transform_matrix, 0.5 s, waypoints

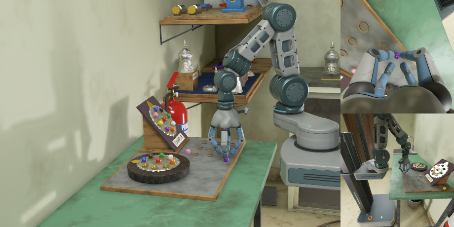R 381 -3 60, 0 0 -100, -10 100 0, 28, tips 0 -23 157, 24 0 158, 0 24 158, -23 0 157. Base. Camera 13 1668 688, 32 -91 -27, -95 -32 -5
matrix: -0.995 -0.097 0.004 0.381 -0.097 0.995 0.002 -0.003 -0.004 0.002 -1.000 0.060; gripper: 0.028; thumb: 0.000 -0.023 0.157; index: 0.024 0.000 0.158; middle: 0.000 0.024 0.158; ring: -0.023 0.000 0.157
base: 0.000 0.000 0.000

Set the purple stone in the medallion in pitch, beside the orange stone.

matrix: -0.995 -0.097 0.003 0.381 -0.097 0.995 0.002 -0.003 -0.003 0.002 -1.000 0.035; index: 0.023 0.000 0.157; ring: -0.024 0.000 0.157
